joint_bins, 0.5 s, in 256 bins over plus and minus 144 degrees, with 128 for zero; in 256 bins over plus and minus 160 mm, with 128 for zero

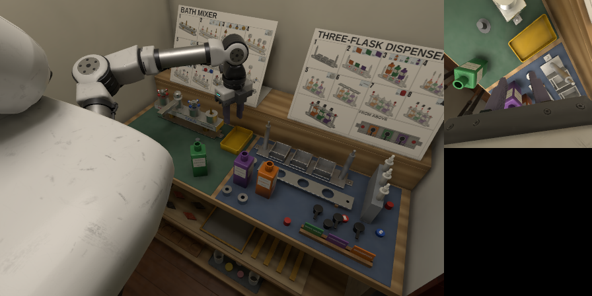R joints -45 111 82 102 68 93 62, 716 -76 176, 0 0 -100, 86 -51 0, 40. Torso joints 605. Camera 97 -315 676, 66 30 -69, 40 -91 -1

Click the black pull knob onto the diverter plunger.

140 128 127 131 128 128 101 87 127
